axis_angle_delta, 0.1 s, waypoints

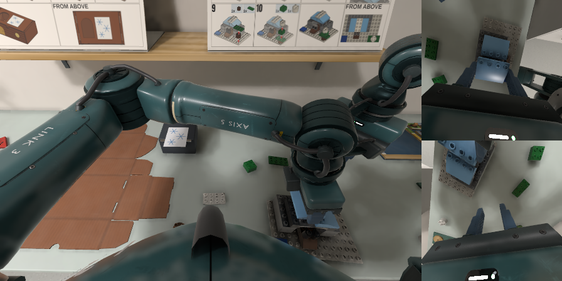R 357 -290 157, 1 -1 -100, 78 63 0, 35. L 261 -206 115, -3 -30 -95, -100 9 0, 63. Base. Head 0 46. Camera 110 0 454, 70 0 -72, 0 -100 0

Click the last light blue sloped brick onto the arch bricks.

right position: 0.0 0.0 0.0; rotation: -0.65 0.12 -0.75 0.5
left position: -0.1 -0.1 -0.5; gripper: 5.3
base: 0.0 0.0 0.0
head: -0.8 0.0
